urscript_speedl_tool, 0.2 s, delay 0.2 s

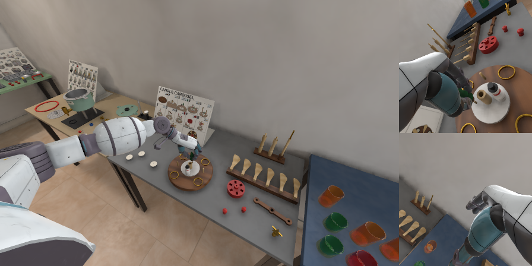R 555 224 297, 0 100 0, 31 0 95, 119, tips 21 -14 152, 30 130 154, 6 130 155. L -45 683 572, 12 99 8, -99 12 4, 10, tips 21 -43 152, 33 -72 154, 8 -76 154. Base. Head 18 42. Camera 1556, 0 67 74, 100 0 0

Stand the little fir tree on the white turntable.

speedl(in_tool([0.000, 0.000, 0.000, 0.00, 0.00, 0.00]), a=5) # right
rq_move(0) # right
set_thumb([0.000, 0.000, 0.000]) # right
set_index([0.000, 0.000, 0.000]) # right
set_middle([0.000, 0.000, 0.000]) # right
speedl(in_tool([0.005, 0.004, 0.045, 0.00, 0.00, 0.00]), a=5) # left
rq_move(255) # left
set_thumb([0.000, 0.000, 0.000]) # left
set_index([0.000, 0.000, 0.000]) # left
set_middle([0.000, 0.000, 0.000]) # left
set_base([0.000, 0.000, 0.00])
set_head([0.00, 0.00])
